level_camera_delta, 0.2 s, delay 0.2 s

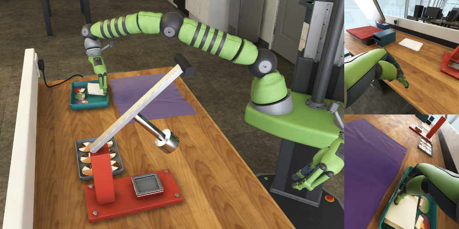R -306 729 1414, 0 99 12, 30 11 -95, 13, tips 16 20 147, 14 64 145, 6 33 81. L 325 616 685, -53 82 22, 39 0 92, 6, tips 17 -26 146, 15 -61 144, 6 -34 83. Camera 1634, 0 52 85, 100 0 0

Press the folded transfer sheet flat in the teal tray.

R493466485498506501499t499500500i501497499m500501500 L501500500500500500499t499506498i500500500m500500500
